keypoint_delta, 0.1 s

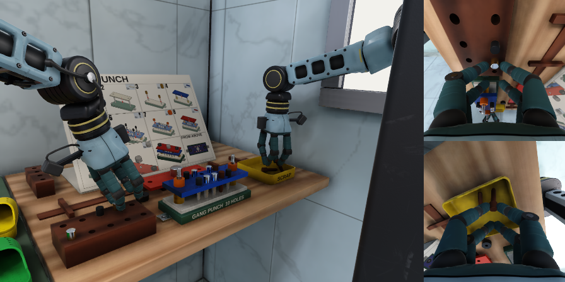R 176 246 755, 0 100 0, 32 0 -95, 8, tips 19 -13 131, 19 10 131, -19 5 130, -19 -6 130. L -153 234 486, 26 94 23, -66 0 75, 17, tips 19 16 131, 19 -17 131, -19 -16 131, -19 16 131. Base. Camera 295, 1 25 97, 100 -3 0

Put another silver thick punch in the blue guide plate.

R487515494502499494497499508t500510496i499484493m500487493r500513493 L500504500503499496495499505t500495500i500505500m500504500r500496500 B500500500
